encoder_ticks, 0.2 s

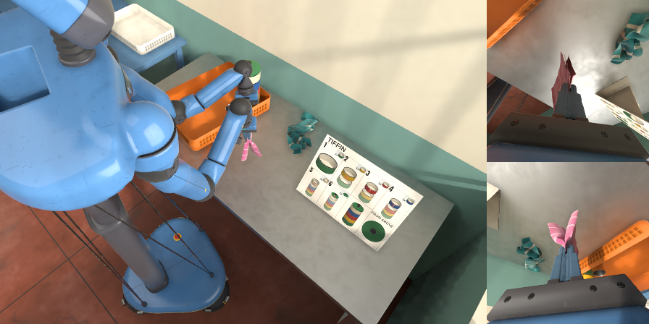R joints -31 16 102 0 -103 -24, 503 39 229, 22 13 -97, -81 58 -11, 2. L joints -4 25 89 17 -113 -115, 567 125 232, -2 -26 -96, 81 -57 13, 2. Torso joints 822. Base. Camera 22 -720 1298, 30 50 -81, 85 -52 -1
1693,2235,3203,2046,877,1773,2,2006,2334,3055,2239,760,736,2,822,0,0,2048

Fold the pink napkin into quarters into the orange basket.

1696,2288,3141,2053,895,1681,2,2041,2351,3046,2243,764,786,1,822,0,0,2048
